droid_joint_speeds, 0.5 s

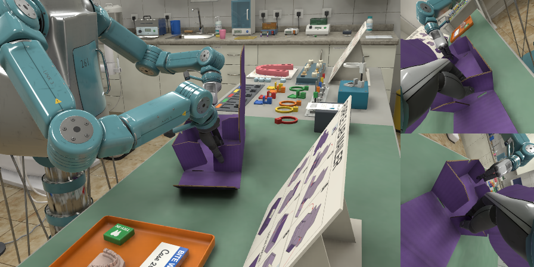R joints 38 35 -47 101 61 -59 -53, 477 -111 887, 35 -1 -93, 3 100 0, 0, tips 15 39 124, 17 51 125, 7 45 63. L joints 44 33 -47 92 79 -74 -52, 444 113 897, -1 -2 -100, 0 100 -2, 0, tips 15 -41 124, 17 -52 125, 6 -45 66. Torso joints 360. Base. Camera 468 -1057 1300, -4 94 -34, 100 3 -5

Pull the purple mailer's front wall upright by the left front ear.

[0.00, 0.00, 0.00, 0.00, 0.00, 0.00, 0.00, 1.00, 0.000, 0.000, 0.000, 0.000, 0.000, 0.000, 0.000, 0.000, 0.000, 0.02, -0.03, -0.01, -0.07, 0.02, -0.02, -0.07, 1.00, 0.000, 0.000, 0.000, 0.000, 0.000, 0.000, 0.000, -0.001, -0.003, -0.001, 0.000, 0.000, 0.000]
